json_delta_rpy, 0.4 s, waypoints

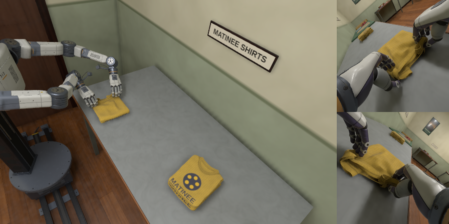R 500 97 18, 23 -16 -96, 59 -76 27, 5, tips 17 40 122, 21 59 125, 4 61 125, -12 56 122, -27 58 109. L 623 186 33, -8 -15 -99, -24 96 -13, 48, tips 15 -15 124, 21 -78 126, 4 -79 125, -13 -80 122, -27 -81 110. Base. Camera 785 -989 1026, 15 69 -71, 99 -14 8

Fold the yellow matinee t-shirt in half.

{"right": {"position": {"x": 0.3, "y": -0.2, "z": -2.3}, "rotation": {"roll": 0.1, "pitch": 0.1, "yaw": 0.0}, "grip": 0.00, "thumb": {"thumb_x": -0.2, "thumb_y": 7.8, "thumb_z": -2.9}, "index": {"index_x": -0.3, "index_y": -5.6, "index_z": -1.9}, "middle": {"middle_x": 0.2, "middle_y": -3.1, "middle_z": -1.0}, "ring": {"ring_x": 0.4, "ring_y": -0.6, "ring_z": -0.3}, "little": {"little_x": 0.1, "little_y": 0.0, "little_z": 0.0}}, "left": {"position": {"x": -2.0, "y": 15.6, "z": 3.8}, "rotation": {"roll": 3.2, "pitch": 1.3, "yaw": 0.1}, "grip": 0.51, "thumb": {"thumb_x": 0.1, "thumb_y": 0.4, "thumb_z": 0.1}, "index": {"index_x": 0.0, "index_y": -0.2, "index_z": 0.0}, "middle": {"middle_x": 0.1, "middle_y": -0.7, "middle_z": 0.0}, "ring": {"ring_x": 0.0, "ring_y": -0.2, "ring_z": 0.0}, "little": {"little_x": 0.3, "little_y": 0.4, "little_z": 0.0}}}
